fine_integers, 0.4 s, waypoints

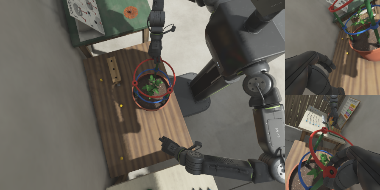R 365 -97 474, -12 15 -98, 49 87 7, 22, tips 13 23 104, 21 56 105, 5 58 105, -9 36 47, -18 35 43. L 453 338 422, 0 -1 -100, -64 77 -1, 44, tips 13 -11 105, 20 -67 106, 5 -68 105, -8 -34 55, -18 -33 50. Base. Camera 561 260 1267, -6 -23 -97, -96 29 -1
36492,-9727,47360,-7482,-28859,-1683,2205,1262,2261,10398,2066,5630,10506,465,5822,10538,-872,3580,4695,-1831,3467,4281,45341,33798,42170,-10625,29534,-103,4369,1278,-1126,10456,1969,-6734,10551,544,-6777,10496,-845,-3373,5549,-1807,-3310,5018,0,0,0

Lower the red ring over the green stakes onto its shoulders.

36566,-9771,45388,-7483,-28862,-1709,801,1262,2662,10298,1967,5331,10407,465,5522,10439,-903,3523,4669,-1794,3467,4272,45314,33788,42181,-10624,29534,-96,4401,1284,-1122,10457,1968,-6750,10552,541,-6767,10493,-847,-3371,5595,-1747,-3316,4948,7,19,3
